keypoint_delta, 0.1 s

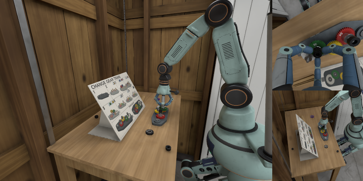R 174 349 782, 0 100 0, -96 0 -27, 28, tips 0 -22 132, 19 10 132, -19 11 132. Base. Camera 404, -1 29 96, 100 2 0

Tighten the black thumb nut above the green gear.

R501478501504500501495500498t500500500i500500500m500500500 B500500500
